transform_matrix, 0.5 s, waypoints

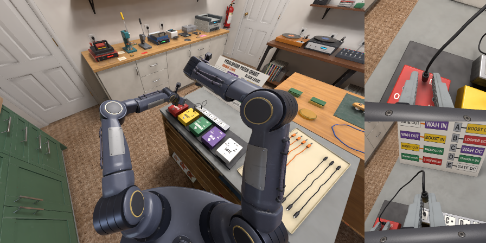R 678 -49 301, 67 -32 -67, -43 -90 0, 10. L 745 93 84, 61 -32 -72, -46 -89 0, 22. Base. Camera 51 10 688, 64 8 -77, 12 -99 0
right matrix: 0.607 -0.431 0.668 0.678 -0.286 -0.903 -0.322 -0.049 0.742 0.005 -0.671 0.301; gripper: 0.010
left matrix: 0.642 -0.459 0.614 0.745 -0.333 -0.888 -0.316 0.093 0.691 -0.002 -0.723 0.084; gripper: 0.022
base: 0.000 0.000 0.000

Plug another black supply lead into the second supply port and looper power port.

right matrix: 0.652 -0.357 0.669 0.688 -0.251 -0.934 -0.253 -0.098 0.716 -0.003 -0.698 0.199; gripper: 0.000
left matrix: 0.636 -0.473 0.609 0.685 -0.343 -0.881 -0.326 0.140 0.691 -0.001 -0.723 0.166
